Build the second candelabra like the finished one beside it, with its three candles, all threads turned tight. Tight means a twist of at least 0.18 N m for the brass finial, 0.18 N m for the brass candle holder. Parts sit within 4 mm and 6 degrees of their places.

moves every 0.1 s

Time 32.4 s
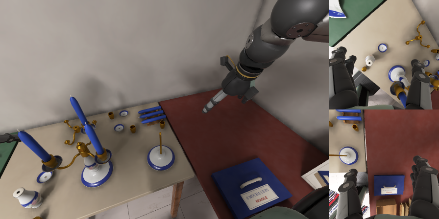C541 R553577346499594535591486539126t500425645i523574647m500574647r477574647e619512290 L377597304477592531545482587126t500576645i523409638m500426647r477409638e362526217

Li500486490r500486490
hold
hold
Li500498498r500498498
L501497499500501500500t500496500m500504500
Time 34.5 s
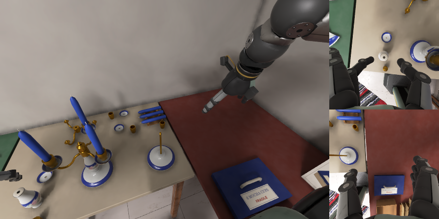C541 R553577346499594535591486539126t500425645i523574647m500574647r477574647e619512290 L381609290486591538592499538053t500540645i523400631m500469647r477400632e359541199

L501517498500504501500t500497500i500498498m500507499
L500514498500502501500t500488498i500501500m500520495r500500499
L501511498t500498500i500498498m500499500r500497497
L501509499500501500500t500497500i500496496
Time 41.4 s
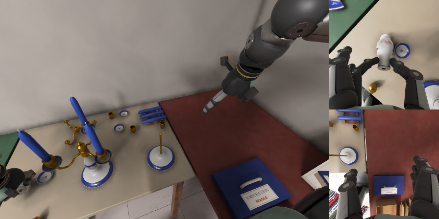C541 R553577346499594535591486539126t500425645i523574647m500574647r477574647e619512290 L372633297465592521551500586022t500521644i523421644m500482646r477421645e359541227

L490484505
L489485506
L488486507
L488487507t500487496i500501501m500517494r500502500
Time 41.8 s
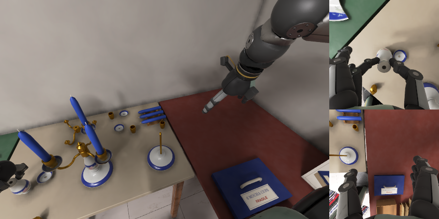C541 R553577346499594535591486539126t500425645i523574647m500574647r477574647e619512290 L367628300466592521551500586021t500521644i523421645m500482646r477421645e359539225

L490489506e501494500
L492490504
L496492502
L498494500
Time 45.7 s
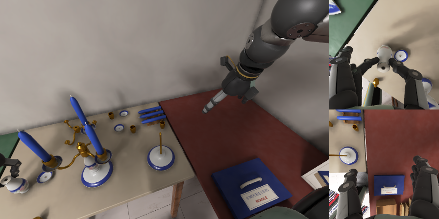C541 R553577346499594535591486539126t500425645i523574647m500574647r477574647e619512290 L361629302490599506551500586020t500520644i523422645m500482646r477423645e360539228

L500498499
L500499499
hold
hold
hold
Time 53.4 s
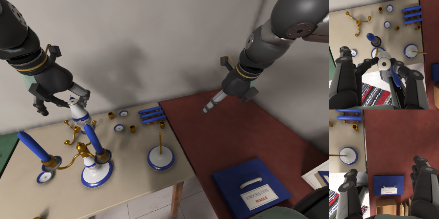C541 R553577346499594535591486539126t500425645i523574647m500574647r477574647e619512290 L437565329499594534600499504022t500521644i523416643m500481646r477421645e393492243

L550495501503519499500
L552498498503518500500
L551498495503514500500
L553498494503512499500
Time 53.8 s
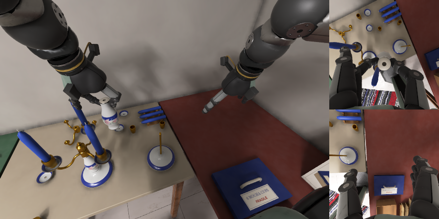C541 R553577346499594535591486539126t500425645i523574647m500574647r477574647e619512290 L460564329508593537598500480022t500521644i523416643m500481646r477421645e399491250

L553500494502510499500
L552503494502508500500e528494517
L549509495502506500500e529496518
L546519495502506500500e528502521
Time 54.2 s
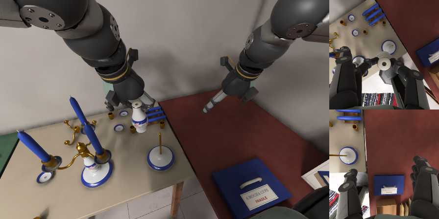C541 R553578346499594535591486539126t500425645i523574647m500574647r477574647e619512290 L483568327512592538595501469022t500521644i523416643m500481646r477421645e411489257

L534526496501504499500e521507521
L521528497501502499500
L509523498501501499500
L502517498
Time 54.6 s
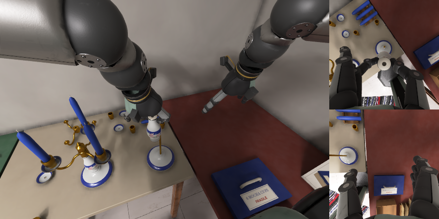C541 R553577346499594535591486539126t500425645i523574647m500574647r477574647e618512290 L491579327513591538594501466022t500521644i523416643m500481646r477421645e417492265

L500510497
L500506498
L500503498
hold
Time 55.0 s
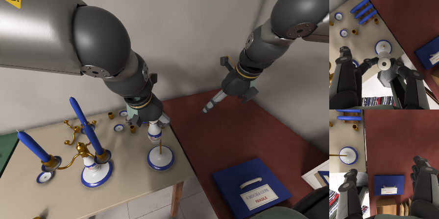C541 R553577346499594535591486539126t500425645i523574647m500574647r477574647e618512290 L492582326514591538594500466022t500521644i523416643m500481646r477421645e418493267

L499499499
hold
hold
hold
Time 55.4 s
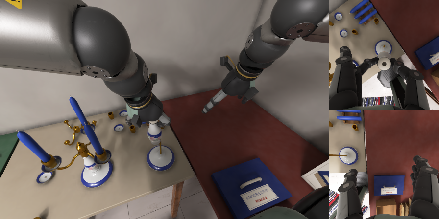C541 R553577346499594535591486539126t500425645i523574647m500574647r477574647e619512290 L492582327514591538594500466022t500521644i523416643m500481646r477421645e418494267

hold
L499498498
L498498498
hold
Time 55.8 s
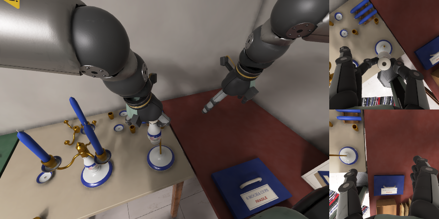C541 R553577346499594535591486539126t500425645i523574647m500574647r477574647e618512290 L491582327514591538594500466022t500521644i523416643m500481646r477421645e417494267

hold
hold
L503499507499500501500
L506499516
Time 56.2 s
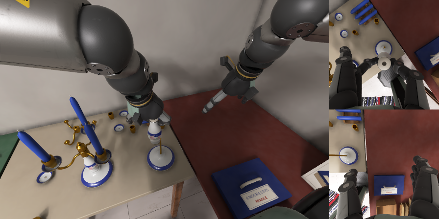C541 R553577346499594535591486539126t500425645i523574647m500574647r477574647e619512290 L492582329513592538594501466022t500521644i523416643m500481646r477421645e419494268

L507500519499500501500
L507500517499500501500
L505499512499500501500
L503498508
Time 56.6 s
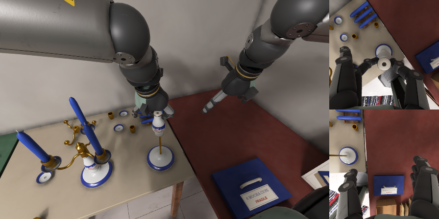C541 R553577346499594535591486539126t500425645i523574647m500574647r477574647e618512290 L495582336512593536594502465022t500521644i523416643m500481646r477421645e424495271

L501498505
L501499503
hold
hold
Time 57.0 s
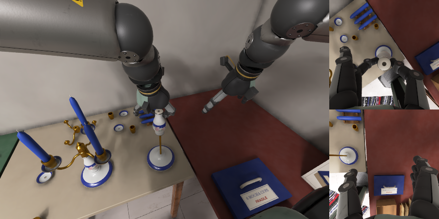C541 R553577346499594535591486539126t500425645i523574647m500574647r477574647e618512290 L496582338512593536594502466022t500521644i523416643m500481646r477421645e426496272

hold
L499498498
hold
L499498499
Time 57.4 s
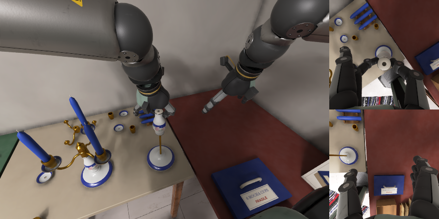C541 R553577346499594535591486539126t500425645i523574647m500574647r477574647e618512290 L496582338512593536594502465022t500521644i523416643m500481646r477421645e426496272

L499500499
L499502499
L499503498
L499503498
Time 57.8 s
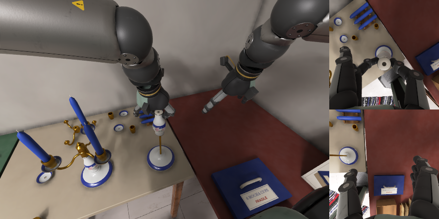C541 R553577346499594535591486539126t500425645i523574647m500574647r477574647e618512290 L495584338512593536594502465022t500521644i523416643m500481646r477421645e426496272

L499503498
L499503498
hold
hold
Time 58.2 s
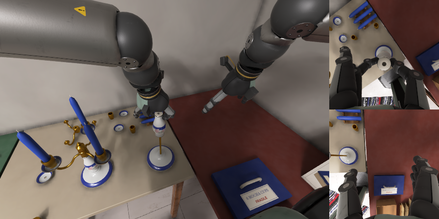C541 R553577346499594535591486539126t500425645i523574647m500574647r477574647e618512290 L495585338512593536594502465022t500521644i523416643m500481646r477421645e426497273

hold
L500509498
L500521498
L499528499
L499529499
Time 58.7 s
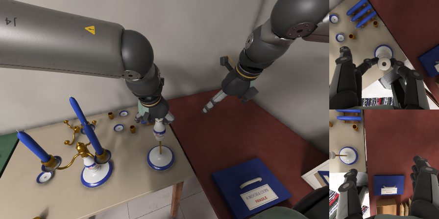C541 R553577346499594535591486539126t500425645i523574647m500574647r477574647e618512290 L495593338512593536594502465022t500521644i523416643m500481646r477421645e426501276

L499531498
L499531498e505514512
L499530498
L499530498
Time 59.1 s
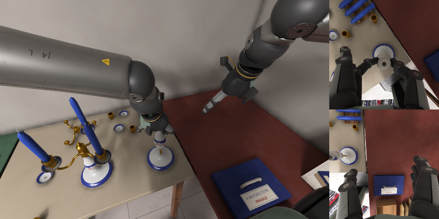C541 R553578346499594535591486539126t500425645i523574647m500574647r477574647e618512290 L495607338512593536594502466022t500521644i523416643m500481646r477421645e427507281

L498529498
L499524498
L499518498
L499512498
